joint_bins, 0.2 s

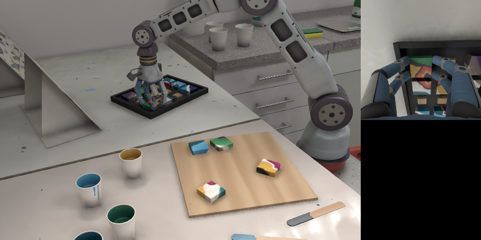R joints 33 29 85 0 65 32, 822 -328 928, 0 0 -100, 42 -91 0, 44, tips 18 -29 147, 18 30 146, -18 30 147, -18 -30 146. Torso joints 269. Camera 1116 844 1484, -29 -84 -47, -94 34 -5

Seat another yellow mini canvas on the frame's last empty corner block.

128 129 129 128 126 128 59 128 128 128 128 128 128 128 128 128 128 128 128 128
